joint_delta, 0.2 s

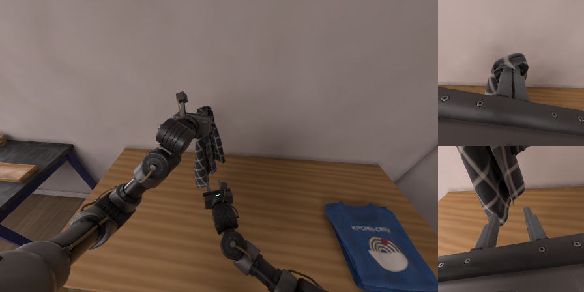R joints 18 -4 -60 83 36 -31 8, 581 93 1022, 89 33 -31, 35 -94 1, 42. L joints 42 17 -39 120 13 -79 25, 655 134 1332, 96 -14 -25, -15 -99 -1, 2. Torso joints 946. Base. Head 7 41. Camera 134 15 1649, 75 9 -66, 12 -99 0

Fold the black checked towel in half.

R536505446479538479540496 L489491521502490502490498 B500500500
